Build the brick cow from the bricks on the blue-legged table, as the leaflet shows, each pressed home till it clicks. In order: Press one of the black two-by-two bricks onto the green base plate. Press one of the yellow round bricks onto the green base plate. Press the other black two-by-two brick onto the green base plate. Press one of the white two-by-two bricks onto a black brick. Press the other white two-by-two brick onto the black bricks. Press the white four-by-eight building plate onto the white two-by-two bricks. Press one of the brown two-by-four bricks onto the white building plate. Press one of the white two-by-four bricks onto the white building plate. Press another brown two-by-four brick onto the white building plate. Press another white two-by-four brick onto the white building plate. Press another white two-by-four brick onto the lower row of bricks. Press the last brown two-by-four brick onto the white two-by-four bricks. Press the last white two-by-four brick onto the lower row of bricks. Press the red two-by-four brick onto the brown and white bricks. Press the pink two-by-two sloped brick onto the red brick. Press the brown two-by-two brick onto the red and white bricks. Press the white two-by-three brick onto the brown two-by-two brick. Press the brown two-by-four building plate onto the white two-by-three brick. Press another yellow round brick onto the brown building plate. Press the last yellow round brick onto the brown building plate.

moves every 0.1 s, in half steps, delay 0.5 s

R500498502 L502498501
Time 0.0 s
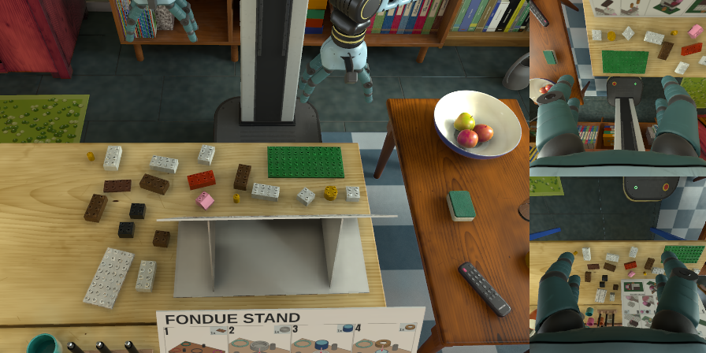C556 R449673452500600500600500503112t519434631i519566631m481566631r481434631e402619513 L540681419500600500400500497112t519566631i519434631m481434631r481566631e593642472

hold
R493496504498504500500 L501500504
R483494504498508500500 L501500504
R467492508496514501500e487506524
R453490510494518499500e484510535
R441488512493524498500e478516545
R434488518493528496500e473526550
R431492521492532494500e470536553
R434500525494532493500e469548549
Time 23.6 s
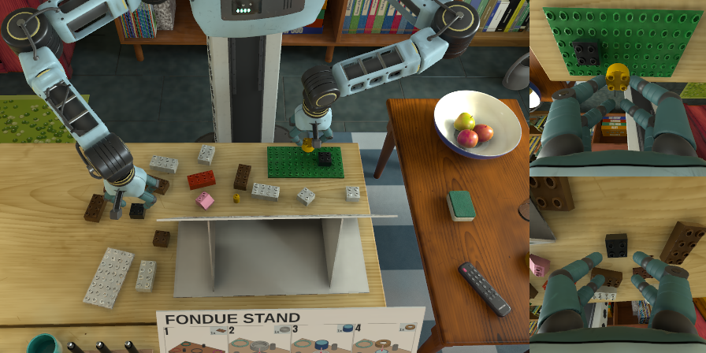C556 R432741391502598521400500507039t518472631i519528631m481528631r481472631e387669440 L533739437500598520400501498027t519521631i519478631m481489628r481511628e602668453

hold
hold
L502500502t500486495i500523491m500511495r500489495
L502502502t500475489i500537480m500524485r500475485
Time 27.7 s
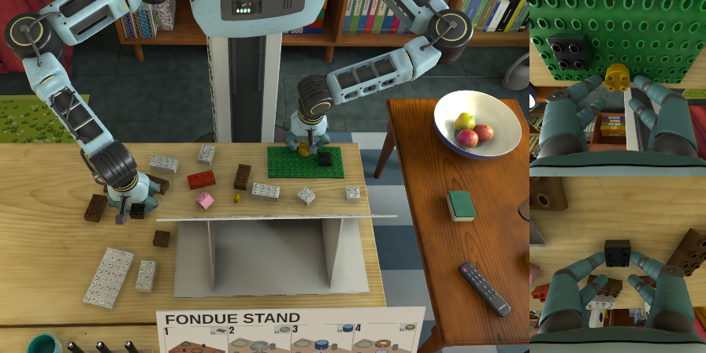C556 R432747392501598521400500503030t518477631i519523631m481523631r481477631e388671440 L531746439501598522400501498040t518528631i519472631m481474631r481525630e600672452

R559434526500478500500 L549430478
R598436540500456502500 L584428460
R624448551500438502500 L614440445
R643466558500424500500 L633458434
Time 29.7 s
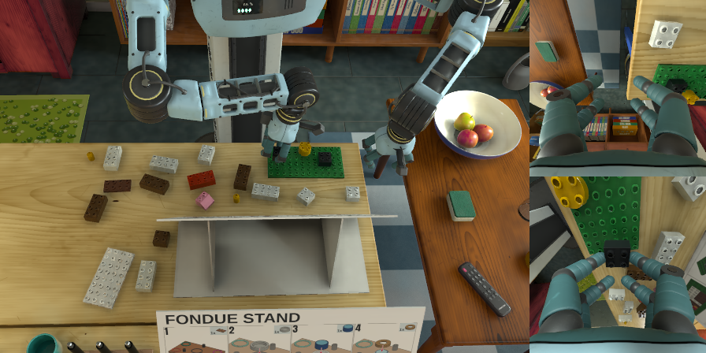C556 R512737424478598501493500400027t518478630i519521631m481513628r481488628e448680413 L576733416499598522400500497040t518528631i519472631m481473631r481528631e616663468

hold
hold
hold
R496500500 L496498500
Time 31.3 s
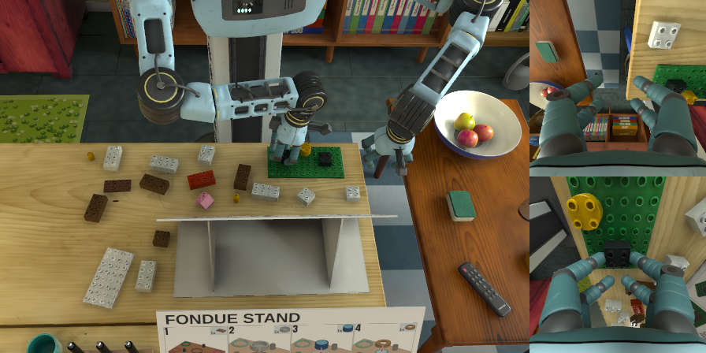C556 R515743425479598499501500400027t518478630i519521631m481512628r481488628e452682414 L576733416499598522400500497040t518528631i519472631m481473631r481528631e616663467

R496500502500500498500
R496502502500500496500
R496504502
R498506502
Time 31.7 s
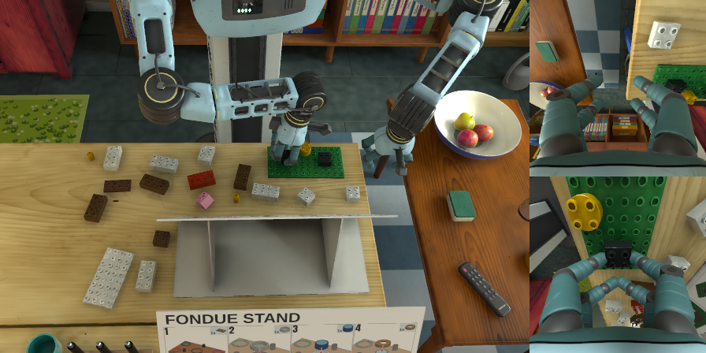C556 R515743425479598499501500400024t518480630i519521631m481505625r481495625e452682414 L576733416499598522400500497040t518528631i519472631m481473631r481528631e616663467

R498506502
R498508502
R496510502
R496512502
R494514502
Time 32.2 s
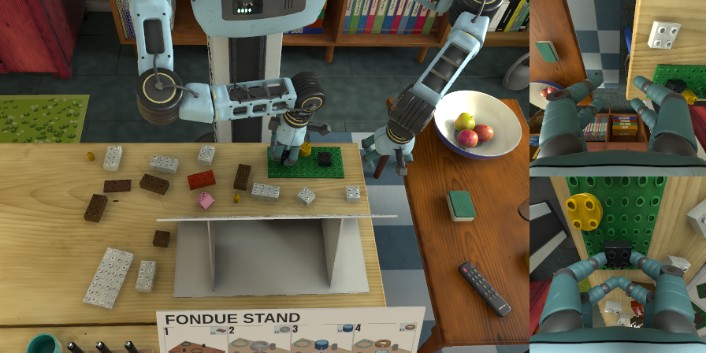C556 R515744425480598499501500400024t518480630i519521631m481505625r481495625e451682414 L576733416499598522400500497040t518528631i519472631m481473631r481528631e616663467

R492518502
R492518502
R492518502
hold
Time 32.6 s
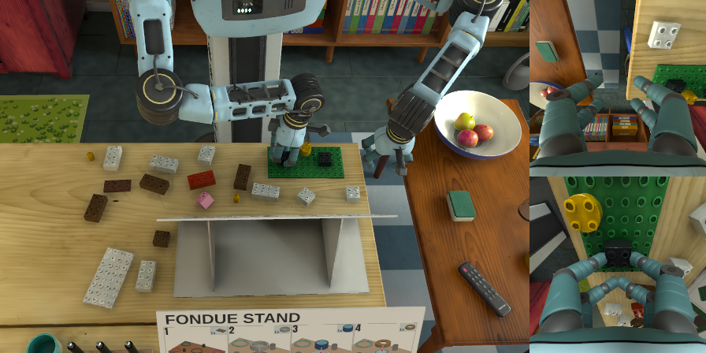C556 R515745425480598499501500400024t518480630i519521631m481505625r481495625e451683414 L576733416499598522400500497040t518528631i519472631m481473631r481528631e616663467

hold
R496508502
R498502500t500524490i500463480m500479486r500521486
R498502500t500508497i500486495m500492496r500508496
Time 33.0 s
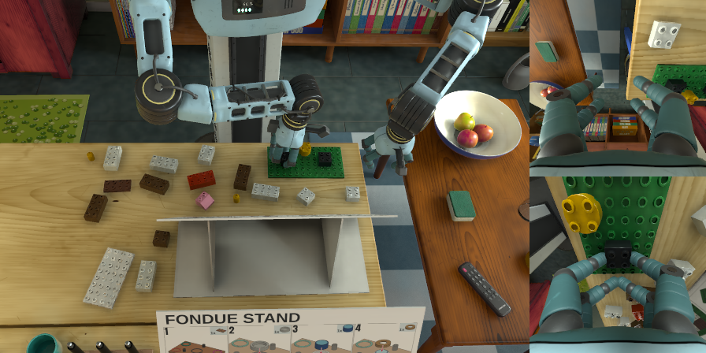C556 R515746426481598499501499400024t518481629i519521631m481505625r481495625e450683415 L576733416499598522400500497040t518528631i519472631m481473631r481528631e616663467

R498502500t500499500i500501500m500501500r500499500
Rt500497500i500503500m500503500r500497500
Rt500496500i500505500m500505500r500495500
Rt500492501i500507500m500514503r500485503
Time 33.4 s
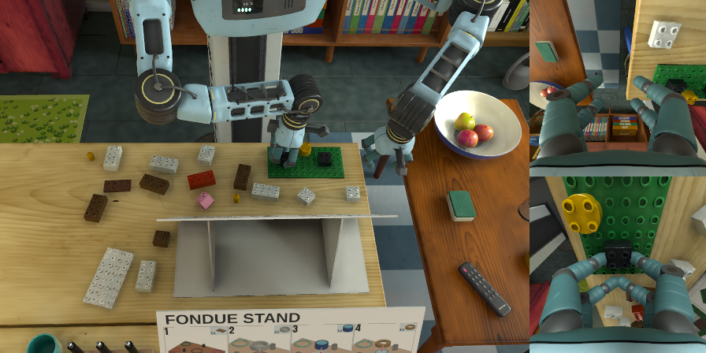C556 R515746426482598499501499400024t518481629i519521631m481505625r481495625e450683415 L576733416499598522400500497040t518528631i519472631m481473631r481528631e616663467

Rt500492501i500508500m500516504r500484504
Rt500497501i500507500m500515504r500485504
R498498502i500501501m500510503r500490503
R498490502i500498500m500506501
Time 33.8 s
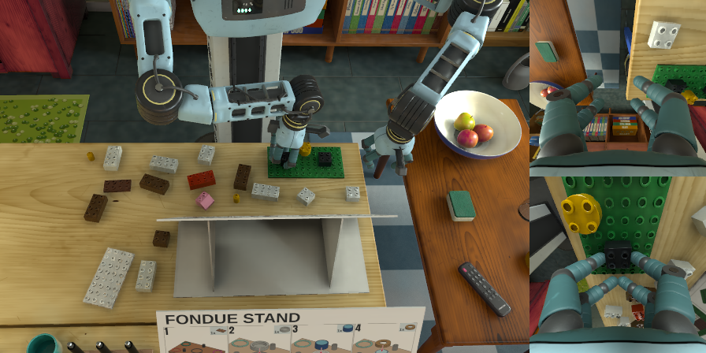C556 R515746425481598499501500400030t518477630i519524631m481508626r481493626e451683415 L576733416499598522400500497040t518528631i519472631m481473631r481528631e616663467

R498482502m500504501r500496501
R498470500i500498500
R498460502
R498464502
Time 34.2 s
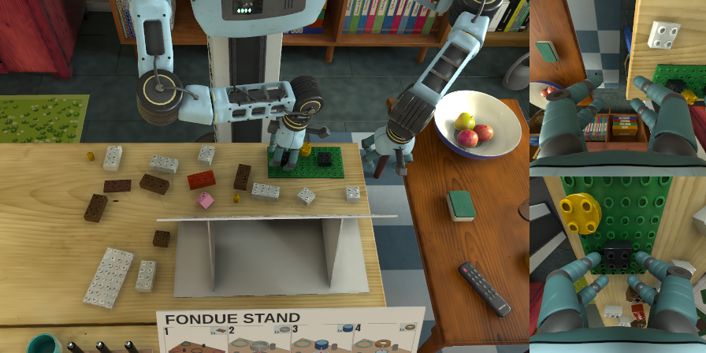C556 R515746425480598499501500400044t518471631i519531631m481523630r481477630e451683415 L576733416499598522400500497040t518528631i519472631m481473631r481528631e616663467

R498474500
hold
hold
R498498502
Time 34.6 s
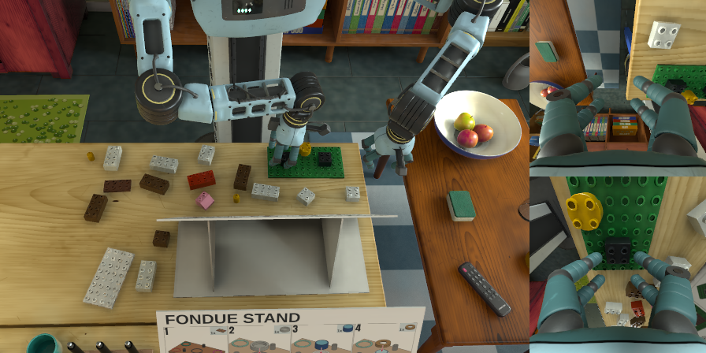C556 R515743425480598499501500400040t518472631i519529631m481527631r481473631e451682414 L576733416499598522400500497040t518528631i519472631m481473631r481528631e616663467

hold
hold
Rt501498501i500502501m500502501r500498501
Rt501489503i500511503m500512503r500489503
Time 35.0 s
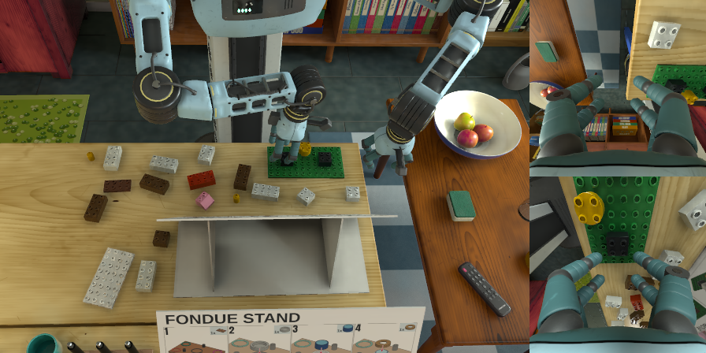C556 R515739425480598499501500400040t518472631i519528631m481528631r481472631e451681414 L576733416499598522400500497040t518528631i519472631m481473631r481528631e616663467

Rt500477503i500524503m500525503r500475503
Rt500468500i500532500m500533500r500467500
Rt500473497i500529497m500529497r500471497
Rt500483497
Rt500493498
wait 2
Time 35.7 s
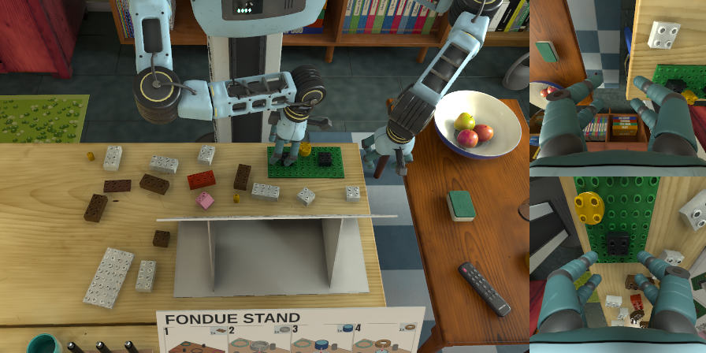C556 R515739425480598499501500400060t519461634i519537634m481537634r481463634e451681414 L576733416499598522400500497040t518528631i519472631m481473631r481528631e616663467

R490494496t500512500i500488500m500488500r500512500 L496494500500504500500
R478490491500498498500e480488495 L492490494500514500500
R447488474502488498500t500511500i500488500m500489500r500511500e442480490 L479490479500548500500
R412488456502476496500t500511499i500489499m500490499r500510499 L466494463498588500500
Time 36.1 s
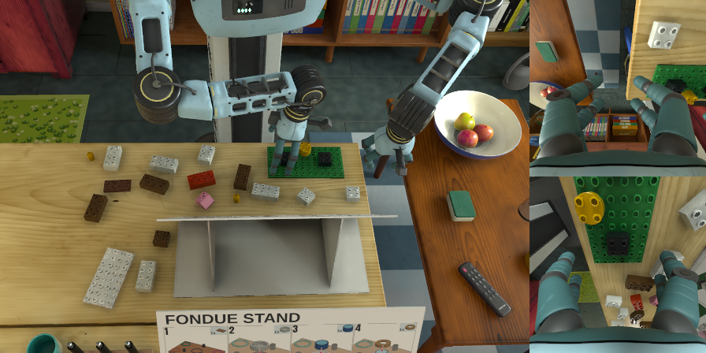C556 R515739425480598499501500400112t519434631i519565631m481565631r481436631e451681414 L576733416499598522400500497040t518528631i519472631m481473631r481528631e616663467

R378490445502462494500t500511498i500489499m500489500r500511499 L452502450498618500500
R357490442502452494500t500511493i500489493m500489495r500511494 L448512444498634498500e445496438
R346488449502446494500t500515485i500487487m500488489r500513488 L452524450498638498500e450498448
R342486455502442494500t500516484i500483483m500483483r500517483 L462532458498640500500
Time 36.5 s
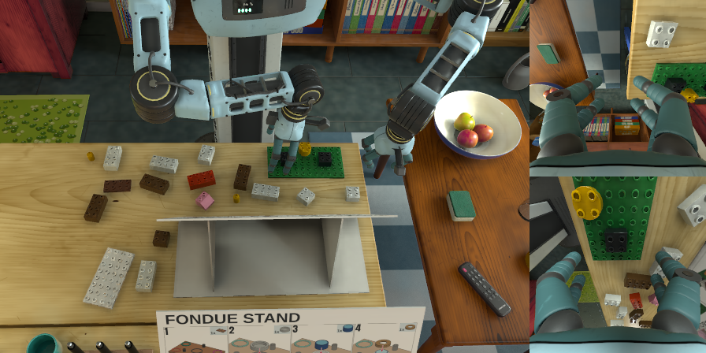C556 R513738424481598499502500400095t519445631i519556631m481556632r481444632e449680413 L575732415500598522400500503040t518528631i519472631m481473631r481528631e616663467

R340484459504442494500t500513486i500486485m500485484r500514485 L475536473498634500500
R342486459504442494500t500509491i500489489m500489488r500511489 L485532487500622500500
R348488444504442494500t500508495i500492493m500492492r500508493 L492522496500584500500
R355492428506442496500t500502497i500493496m500492495r500508495 L498512498500546500500
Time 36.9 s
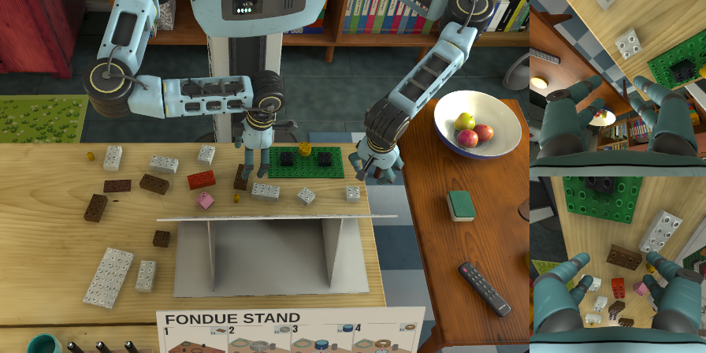C556 R493736415485599496525500403069t519458627i519543628m481544629r481457629e429676413 L568734407514598516424500565040t518528631i519472631m481472631r481528631e608663457

R368498406506442496500t500503499i500498498m500498498r500502498 L500506500
R381502389506442496500t500502500i500497499m500498499r500502499
R397506374506442496500t500502500i500498499m500497499r500503499
R410510366506444498500t500505497i500491496m500491495r500509495e519496473 L500500502
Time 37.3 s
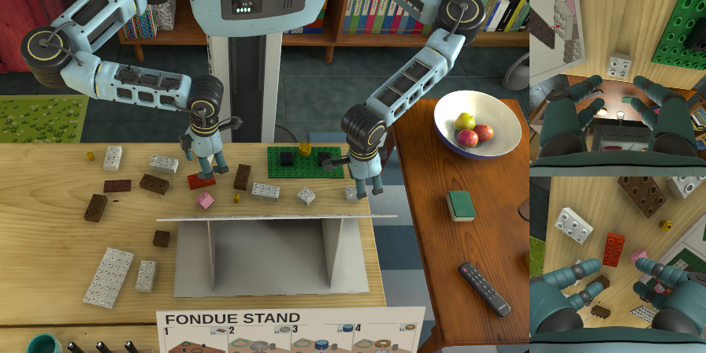C556 R466734407492599494556500417036t519474611i519527612m481527613r481473612e400668425 L564739401521598502490500600040t518528631i519472631m481472631r481528631e603663453

R422514359504446498500t500503499i500496499m500496498r500504498
R430516357504450498500t500500501i500500501m500500501r500499501
R438520365502464500500t500498502
R447524378500478500500r500497502
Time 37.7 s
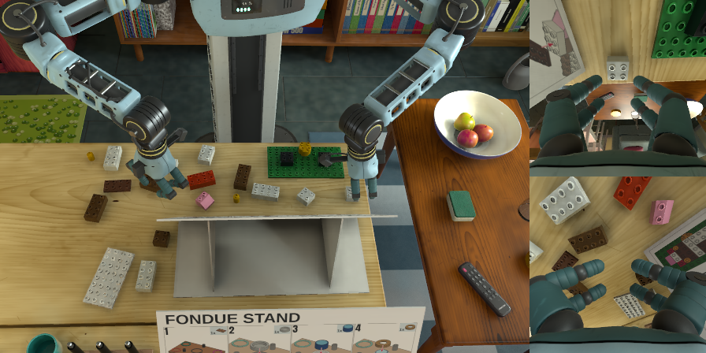C556 R444734391497600496581500441028t519478609i519523609m481523610r481477609e387663439 L564741401521598499503500600040t518528631i519472631m481472631r481528631e604663453

R460528404
R471530431498496502500
R484524461
R495516482
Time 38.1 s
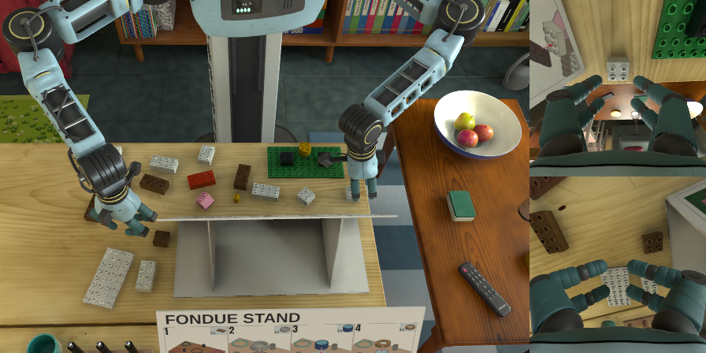C556 R430736366500600500595500469022t519481609i519518608m481519608r481481608e391664433 L563741401521598499503500600040t518528631i519472631m481472631r481528631e604663453

R500508494
R502504500
hold
hold
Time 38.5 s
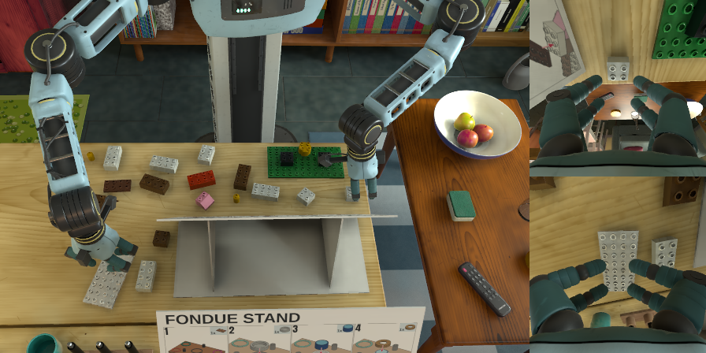C556 R423741350501600501597499475024t519479609i519520609m481520609r481479609e403667423 L563741401521598499503500600040t518528631i519472631m481472631r481528631e604663453

hold
hold
hold
R504498504 L502500502
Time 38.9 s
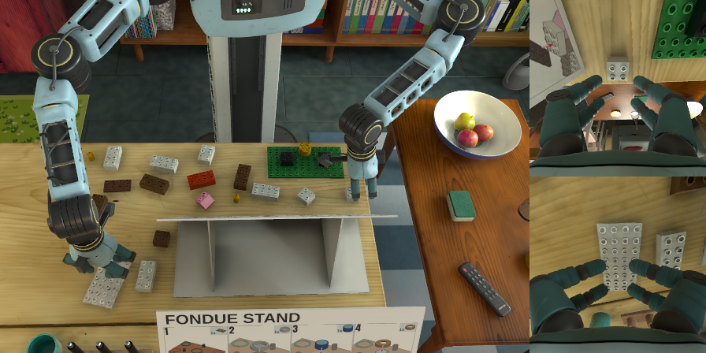C556 R422743349500600501597500475024t519479609i519520609m481520609r481479609e406669421 L563741401521598499503500600040t518528631i519472631m481472631r481528631e604663453

L504500504
R504498504
hold
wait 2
L500512502
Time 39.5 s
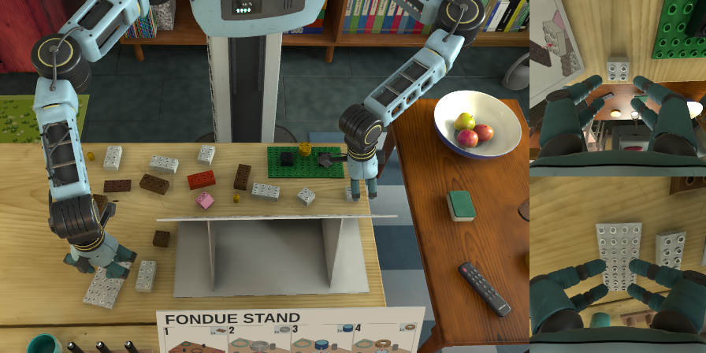C556 R422743349500600500597500475024t519479609i519520609m481520609r481479609e406669421 L563741401521598499503500600040t518528631i519472631m481472631r481528631e604663453

L500526500
L500532500500502502500
L500528502
L502518504
L502510502498500500500t500495500i500505500m500504500r500495500
